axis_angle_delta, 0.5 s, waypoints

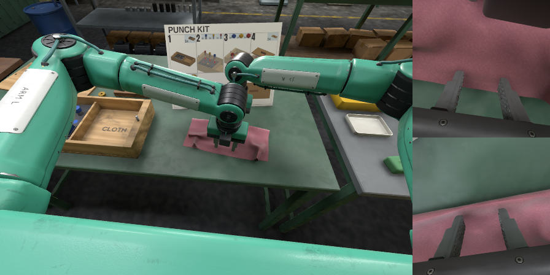R 574 -39 829, -13 2 -99, -14 -99 0, 46. L 471 -22 831, 11 -1 -99, -14 -99 0, 47. Base. Head 6 53. Camera 130 7 1320, 60 6 -80, 10 -100 0

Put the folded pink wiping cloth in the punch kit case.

right position: 0.1 0.0 -1.7; rotation: 0.98 0.18 0.02 0.4
left position: -0.1 0.0 -1.8
base: 0.0 0.0 0.0
head: -0.1 0.0
